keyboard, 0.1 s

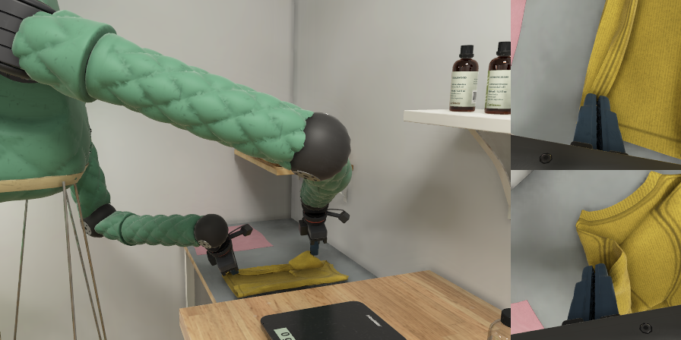R 179 494 1312, 6 92 38, 12 37 -92, 2. L -62 529 1249, 24 76 60, 26 55 -79, 2. Base. Camera 1360, 0 18 98, 100 0 0

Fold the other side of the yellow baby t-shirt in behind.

L> s1
